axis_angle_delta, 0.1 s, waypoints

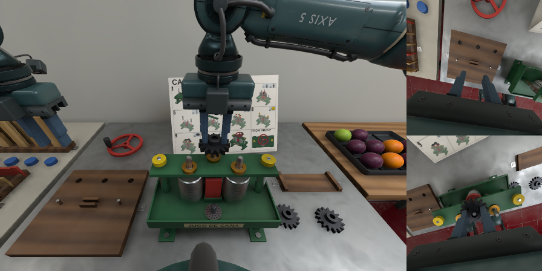R 371 -23 232, 0 0 -100, -6 -100 0, 28. L 383 330 212, 0 0 -100, 1 -100 0, 37. Base. Head 0 38. Camera 116 0 433, 79 0 -61, 0 -100 0

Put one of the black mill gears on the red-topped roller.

right position: 0.0 0.0 -1.8; rotation: 0.33 -0.17 0.93 0.4; gripper: 0.0
left position: 0.0 -0.1 0.0; gripper: 3.7
base: 0.0 0.0 0.0
head: -0.1 0.0
